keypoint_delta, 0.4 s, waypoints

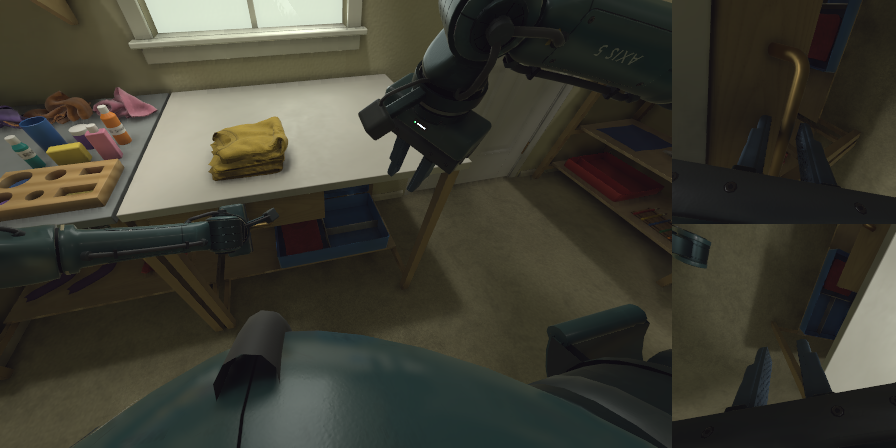R 102 236 306, -6 97 25, -69 -22 69, 28. L -237 510 437, -16 71 68, 17 70 -69, 28. Base. Head -14 49. Camera 1227, 0 75 66, 100 0 0

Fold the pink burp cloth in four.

R500500499 L508375407516515474496526476 B500500500 E499500
